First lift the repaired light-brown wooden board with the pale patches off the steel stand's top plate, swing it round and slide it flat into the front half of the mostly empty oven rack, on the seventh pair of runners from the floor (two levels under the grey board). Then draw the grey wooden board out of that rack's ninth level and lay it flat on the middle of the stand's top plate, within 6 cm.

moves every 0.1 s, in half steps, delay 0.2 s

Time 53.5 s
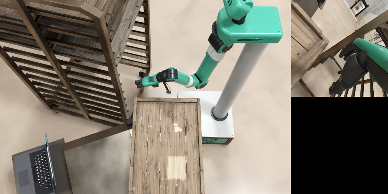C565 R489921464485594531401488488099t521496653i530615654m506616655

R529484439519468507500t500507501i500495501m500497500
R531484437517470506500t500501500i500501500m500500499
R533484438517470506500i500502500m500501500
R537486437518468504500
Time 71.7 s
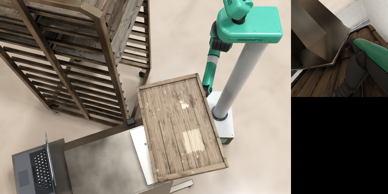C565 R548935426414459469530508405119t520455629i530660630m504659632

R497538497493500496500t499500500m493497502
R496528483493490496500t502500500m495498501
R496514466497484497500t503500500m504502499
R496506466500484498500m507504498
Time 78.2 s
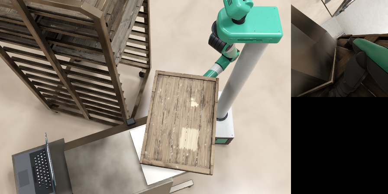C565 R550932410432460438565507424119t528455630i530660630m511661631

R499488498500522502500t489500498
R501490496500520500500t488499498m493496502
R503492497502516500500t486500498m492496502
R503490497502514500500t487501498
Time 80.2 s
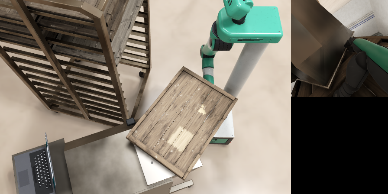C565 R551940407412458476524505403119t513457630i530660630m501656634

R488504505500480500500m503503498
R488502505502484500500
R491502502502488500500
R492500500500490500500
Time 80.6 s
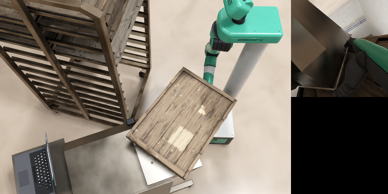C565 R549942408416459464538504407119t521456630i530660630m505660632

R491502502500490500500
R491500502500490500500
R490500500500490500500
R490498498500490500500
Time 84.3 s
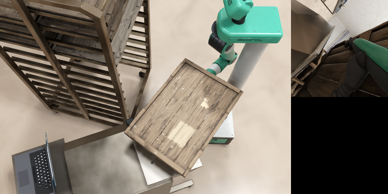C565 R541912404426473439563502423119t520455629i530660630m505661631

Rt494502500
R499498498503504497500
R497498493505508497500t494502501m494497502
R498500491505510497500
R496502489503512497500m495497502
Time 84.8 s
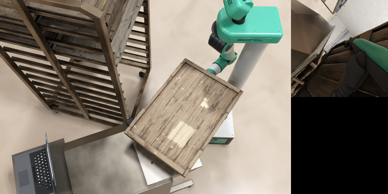C565 R540913404425472440562502421119t521455629i530660630m504660631

R495504488503514497500
R492504490505516497500m495497502
R492506492505516497500t492503501m496497502
R492506492503516497500
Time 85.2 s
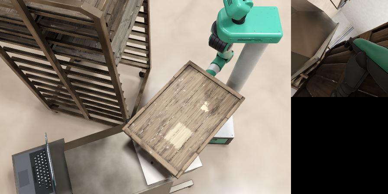C565 R538913401419472448553502415119t522455629i530660630m504660631

R491508494503518497500t491503501
R491514496503522497500m495497501
R490520498503522497500
R492522498503522497500
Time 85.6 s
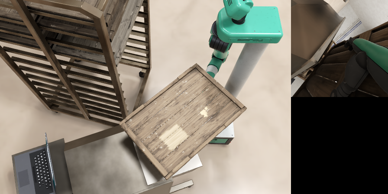C565 R535912399413472460541503409119t522455630i530660630m506661632

R493514496503522495500
R491508494503522495500
R490502491504524493500
R492496490504526493500m494497502
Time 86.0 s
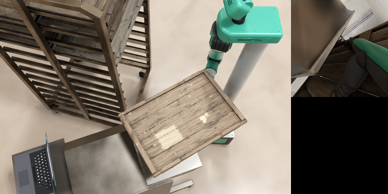C565 R533915398407471476524502403119t521455630i530660630m507660631

R494492490501526494500
R494490490501526494500m493497502
R496484493502528492500
R497482493502530492500
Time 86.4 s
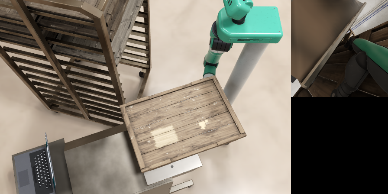C565 R531915396404471495504503400119t521455630i530660630m506661631

R501480496499530494500m493496502
R504476499499532494500
R508472502499532494500
R511468505499534494500
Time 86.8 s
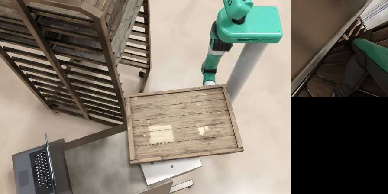C565 R531913396405472514485503401119t521455630i530660630m506661631

R512464509499534494500t492503501
R513460515497534493500
R516458520497534493500
R517456523497534493500
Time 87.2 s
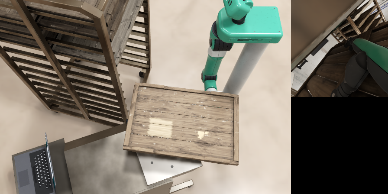C565 R534907398413472540457503410119t521455630i530660630m506660631

R517456523497534495500
R517456525497534495500
R517458525497532495500t493503501
R517462523499528498500
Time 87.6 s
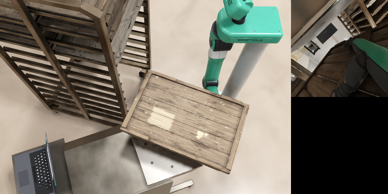C565 R539899404426472561436503424119t521456630i530660630m506660631

R514466520498524500500
R512468517498522500500m494496501
R509474512500518500500
R508478510500514502500
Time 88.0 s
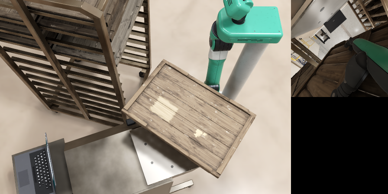C565 R543893410441471575421502438119t521456630i530660630m506660631

R506480510498512501500t494502501
R504482509496508499500m494497502
R503488507497504497500
Rm494498502
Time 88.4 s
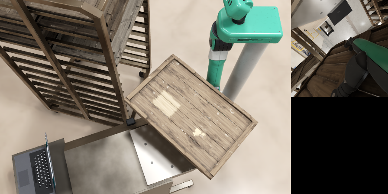C565 R546889412450467580415501447119t521455630i530660630m506660631

hold
hold
R499492506495502495500
R497494512494506492500
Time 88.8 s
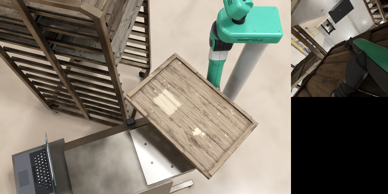C565 R546889412451466581414501448119t522455630i530660630m506660632

R497496520492510490500t492503501
R498498524492512490500
R497500528492514492500
R494502534493516494500
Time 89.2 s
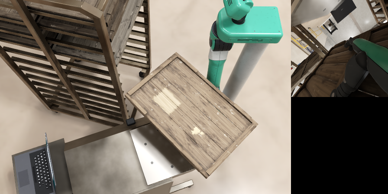C565 R546890415454469583412503453119t522455630i530660630m506660632

R493506539493520494500
R491510545495520497500
R490512549496520499500m495497501
R488514553498518500500
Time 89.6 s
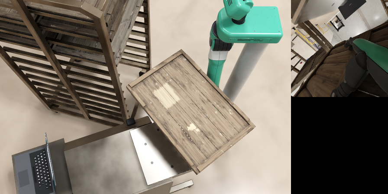C565 R545892422463471588407504463119t521456630i530660630m506661631

R481514555496516499500
R474516558495512497500
R471514561493508496500t493502501
R467514562493504496500
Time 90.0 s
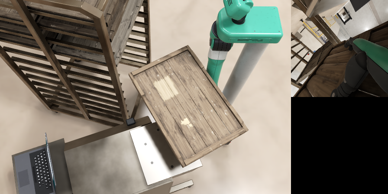C565 R542897435478469592403503477119t521456630i530660630m506660631

R466514566491504496500
R468514566
R467514568491502496500
R467514570491502496500
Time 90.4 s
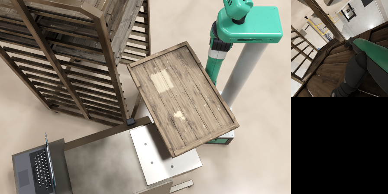C565 R535901447481470594402504482119t521456630i530660630m506660631

R467514572493502496500m494498502
R467512572493502496500t491502500
R467510572492502498500m493498502
R467510572494502499500
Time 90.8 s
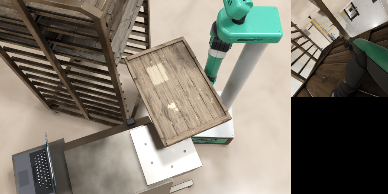C565 R527906465484472595401505485119t522456630i530660630m506661631

R467510570495502497500
R469510569494504499500t492501500
R469510569494504499500
R468508566494504499500
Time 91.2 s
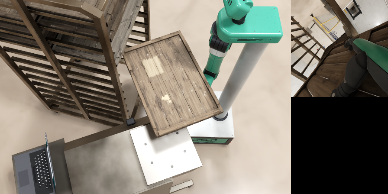C565 R519910480487472595401505488119t521456630i530660630m506661632

R468506564492504498500m493497501
R469504563492504498500
R472502559492502498500
R472502557494502499500t493502501
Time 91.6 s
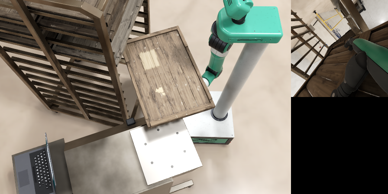C565 R512913495493472596400505494119t521455630i530660630m506660632

R473500555494504499500
R475498556492504498500
R475498552492502498500m494497500
R478498550494502499500m494498500
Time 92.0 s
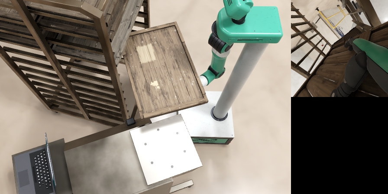C565 R506915507497472596400505498119t522455630i530660630m505660632

R479498546494502499500
R481498545494502499500t491502501
R484498543494502499500
R486498544492502500500t491502500
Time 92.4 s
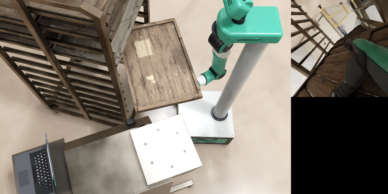C565 R501917518500472596400505502119t522455630i530660630m506660631

R486498542492502500500
R488498540494502501500
R491498539494502499500m494498502
R493498539494504499500
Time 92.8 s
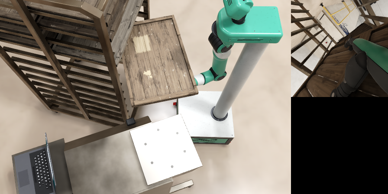C565 R498918527503473596400505504119t521456630i530660630m506660631

R493498537492504500500t492501500
R495498538
R497498538494502501500
R498498536494504501500m495498501
